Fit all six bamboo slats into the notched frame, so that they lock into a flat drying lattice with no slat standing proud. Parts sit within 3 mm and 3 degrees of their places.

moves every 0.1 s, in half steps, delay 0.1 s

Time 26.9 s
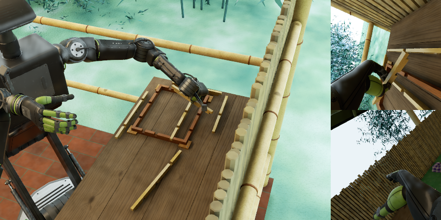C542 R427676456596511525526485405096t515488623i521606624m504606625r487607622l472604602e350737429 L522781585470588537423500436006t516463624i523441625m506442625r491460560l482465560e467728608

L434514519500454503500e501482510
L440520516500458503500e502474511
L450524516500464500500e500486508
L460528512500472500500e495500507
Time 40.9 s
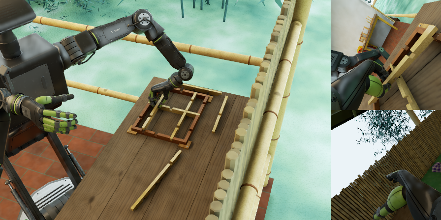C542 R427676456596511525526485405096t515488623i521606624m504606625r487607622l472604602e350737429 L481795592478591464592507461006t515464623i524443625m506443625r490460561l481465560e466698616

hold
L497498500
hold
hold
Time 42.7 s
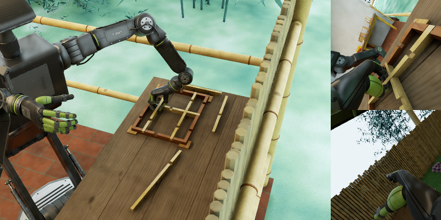C542 R427676456596511525526485405096t515488623i521606624m504606625r487607622l472604602e350737429 L480800592478591464592506461006t515464623i524443625m506443625r490460561l481465560e468700612

hold
L499500501501500499500
hold
hold
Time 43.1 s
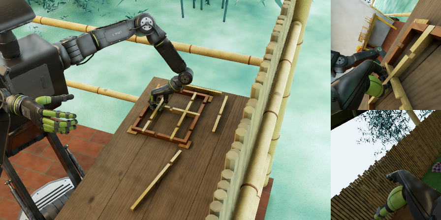C542 R427676456596511525526485405096t515488623i521606624m504606625r487607622l472604602e350737429 L480800592478591464592506461006t515464623i524443625m506443625r490460561l481465560e468700612

Lt502486495i498508497m500507497l500501500
Lt500501500i500501500m500501500l500499500
Lt500502500i500498500m500498500l500499500
Lt500504500i500496500m500496500l501500500
Lt500507500i500490500m500492500r500500502l500499500
Lt501508500i500490499m500492500r500500503
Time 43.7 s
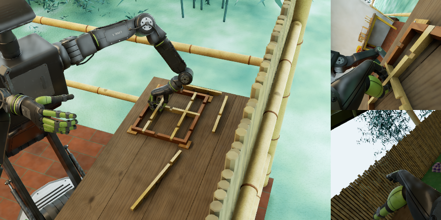C542 R427676456596511525526485405096t515488623i521606624m504606625r487607622l472604602e350737429 L480800592479591464592506461011t514467623i524441626m506440625r490460560l480465560e468700612

Lt500505500i500490499m500495500r500499503l499498501
L496496501t500502501r500499503l500499500
Lt500500501i500496500r500500502l500499500
Lr500500502l500499500
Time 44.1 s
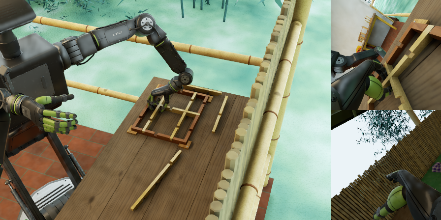C542 R427676456596511525526485405096t515488623i521606624m504606625r487607622l472604602e350737429 L480801592479591464592506461027t515474624i524430624m506433625r490459563l479463560e468700612

L497492500i500500501l500499500
L497482500i500501501l500499500
L497470500i500503501l500499500
L496458498i500504500e489478512
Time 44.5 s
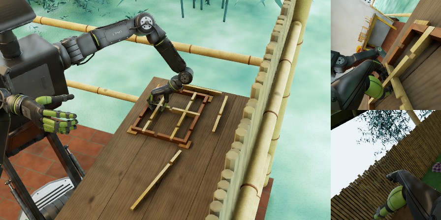C542 R427676456596511525526485405096t515488623i521606624m504606625r487607622l472604602e350737429 L480799592479591465592506461027t515473624i524429625m506433625r491459565l479462560e468699613

L496450498e496456498
L497440500e498444491
L497432500e498438486
L496438501
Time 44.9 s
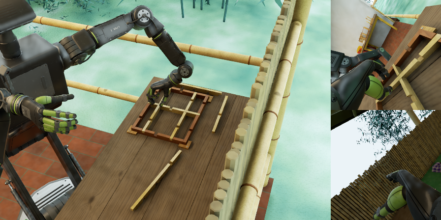C542 R427676456596511525526485405096t515488623i521606624m504606625r487607622l472604602e350737429 L480789592479591464592506461025t515473624i524433625m506433625r490459565l479462560e466691614

L496448501
L496464501
L497476500
L497488500
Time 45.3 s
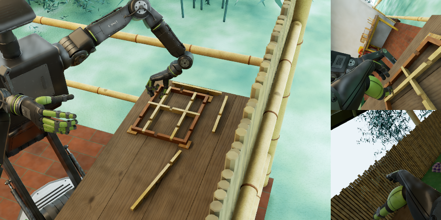C542 R427676456596511525526485405096t515488623i521606624m504606625r487607622l472604602e350737429 L480778592479591465592506461025t515473624i524433625m506433625r490459565l479462560e464680612

hold
hold
hold
L499498499497502500500
L500500497495506497500
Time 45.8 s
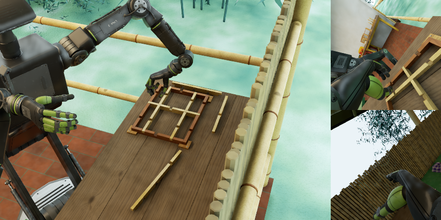C542 R427676456596511525526485405096t515488623i521606624m504606625r487607622l472604602e350737429 L480777592479591464592506461025t515473624i524433625m506433625r490459565l479462560e464680612

L503504495490512495500
L508506491486518494500
L513510488481524490500
L517512483475530487500e495524518
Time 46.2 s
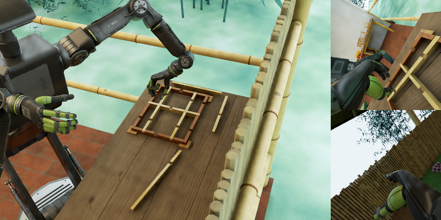C542 R427676456596511525526485405096t515488623i521606624m504606625r487607622l472604602e350737429 L482778590478588459587499451025t515473624i524433625m506433625r490459565l479462560e464681613

L523514477471538483500e492530524
L527514473466544480500e493534522
L533514468463550477500e496542520
L537512464463554474500e495548521
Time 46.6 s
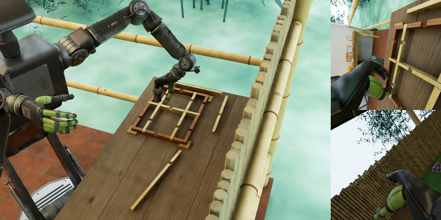C542 R427676456596511525526485405096t515488623i521606624m504606625r487607622l472604602e350737429 L488782584474580446567475431025t515473624i524433625m506433625r490459565l479462560e463688617

L543510461462558470500e493550519
L551506457461562465500e493556517
L553504455462566461500
L559498452464570457500
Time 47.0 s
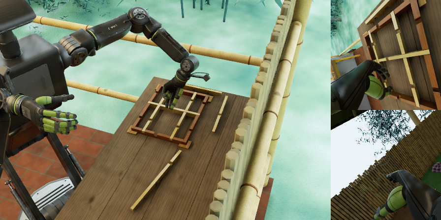C542 R427676456596511525526485405096t515488623i521606624m504606625r487607622l472604602e350737429 L498784575465570438523442422025t515473624i524433625m506433625r490459565l479462560e462699621

L565492453469570453500
L568488456473570449500e494566500
L572480460478570445500e495566494
L574476466483568445500e494572487
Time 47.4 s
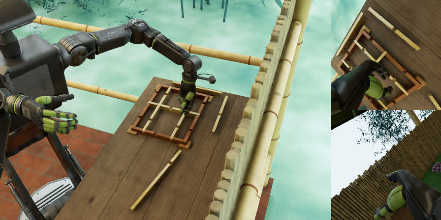C542 R427676456596511525526485405096t515488623i521606624m504606625r487607622l472604602e351737429 L514782565458572445454430445025t515473624i524433625m506433625r490459565l479462560e460717622

L578470473490564441500e497572479
L576470480498560440500e494576473
L576468489505554442500e495576464
L571468498512548444500e497572457
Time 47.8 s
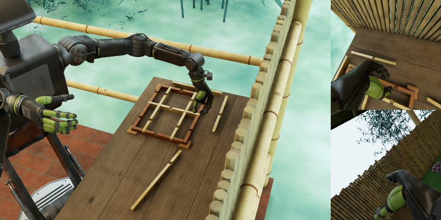C542 R427676456596511525526485405096t515488623i521606624m504606625r487607622l472604602e350737429 L529777561467584458415454474025t515473624i524433625m506433625r490459565l479462560e459728618

L566470508519544446500e497566455
L563474516524538452500e496560450
L555478523528532456500e497556443
L547482528532526461500e496552442
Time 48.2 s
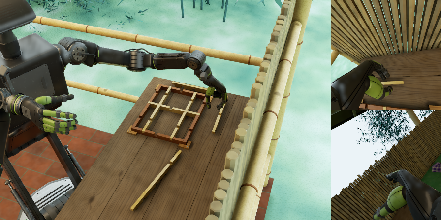C542 R427676456596511525526485405096t515488623i521606624m504606625r487607622l472604602e350737429 L545772564491597478400490499025t515473624i524433625m506433625r490459565l479462560e459742608

L538488533534522466500e496548439
L531494534535520474500e498542438
L522500534536516481500e498534438
L514506533536514486500e496528439
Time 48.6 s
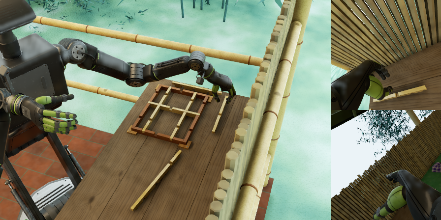C542 R427676456596511525526485405096t515488623i521606624m504606625r487607622l472604602e350737429 L554770573511599503402511516025t515473624i524433625m506433625r490459565l479462560e458753595

L508510530536512492500e496524442
L501512526534512496500e497520446
L499512523531510499500e496516450
L496512520527510500500e496510453
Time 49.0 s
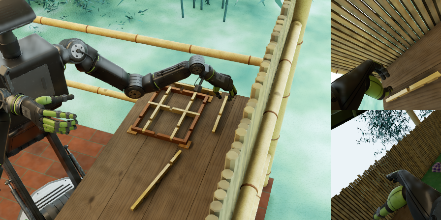C542 R427676456596511525526485405096t515488623i521606624m504606625r487607622l472604602e351737429 L557773580517595526404510527025t515473624i524433625m506433625r490459565l479462560e457758583

L494514514524508503500e495508459
L491512511520506504500e496506466
L491508508517506504500e497504473
L494504505513506502500e498502480
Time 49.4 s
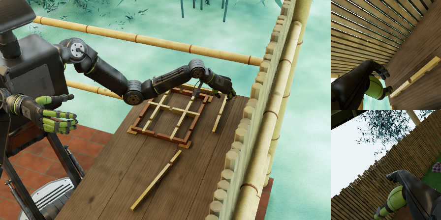C542 R427676456596511525526485405096t515488623i521606624m504606625r487607622l472604602e350737429 L556776584517590541406503533025t515473624i524433625m506433625r490459565l479462560e456760574

L496502504507504502500e499502487
L496500501504502502500
hold
hold
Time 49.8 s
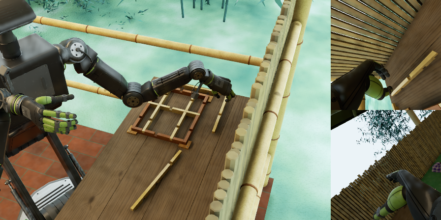C542 R427676456596511525526485405096t515488623i521606624m504606625r487607622l472604602e351737429 L555777584517588545407500536025t515473624i524433625m506433625r490459565l479462560e456761571

hold
L497514500
L497534500499498499500
L497550500
L496554501
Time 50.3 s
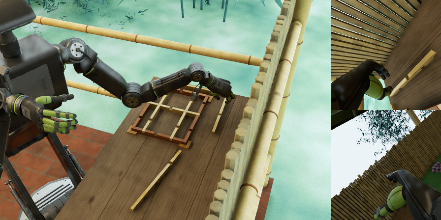C542 R427676456596511525526485405096t515488623i521606624m504606625r487607622l472604602e351737429 L555782584517588545406500535025t515473624i524433625m506433625r490459565l479462560e454762571

L494542500
L497526500
L497510500
hold
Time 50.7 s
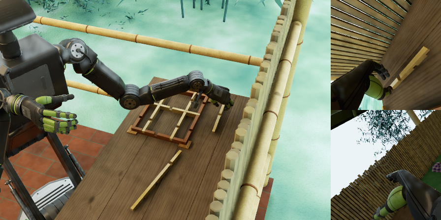C542 R427676456596511525526485405096t515488623i521606624m504606625r487607622l472604602e351737429 L555790585517588545406500535025t515473624i524433625m506433625r490459565l479462560e452764572

hold
hold
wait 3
L498508504
L500518508
